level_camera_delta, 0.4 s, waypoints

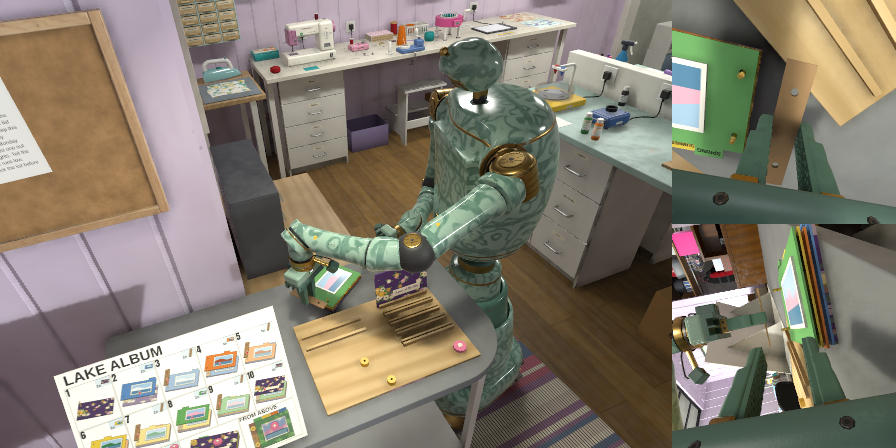R 27 879 1015, -79 18 -58, 10 98 16, 32. L -135 867 859, 0 100 0, -55 0 -84, 21. Base. Camera 936, -4 59 81, 100 7 0

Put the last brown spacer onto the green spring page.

R501500500500500500500 L501501503500499500479 B500500500
